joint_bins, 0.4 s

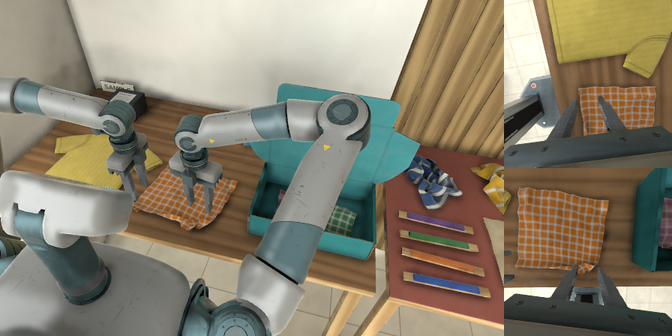R joints 118 19 -104 123 -69 73 106, 435 -24 88, 0 0 -100, -16 -99 0, 47. L joints 116 42 -105 130 107 -81 -8, 450 177 78, -1 0 -100, 100 -3 -1, 50. Torso joints 530. Base. Camera -126 -287 840, 70 15 -70, 24 -97 3

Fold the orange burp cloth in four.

121 134 134 123 126 138 68 100 128 127 128 121 128 127 120 100 128 128 128 128
